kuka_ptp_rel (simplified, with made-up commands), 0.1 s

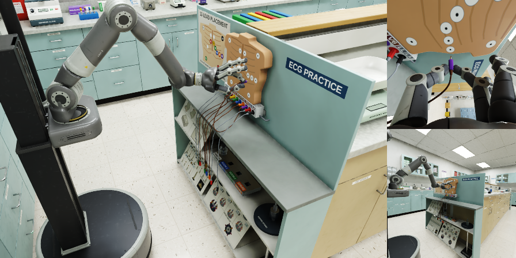R joints 18 37 20 115 54 -80 7, 784 -149 1028, 86 -51 -5, -5 -17 98, 4, tips 0 -16 175, 30 94 176, 0 11 177, -30 95 176. Torso joints 684. Base. Camera 135 -1157 1580, 32 77 -56, 92 -39 -2

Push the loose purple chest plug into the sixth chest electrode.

PTP_REL {A1 -0.20, A2 0.79, A3 -0.17, A4 -1.67, A5 -0.25, A6 0.93, A7 -0.88}
GRIP(0.0)
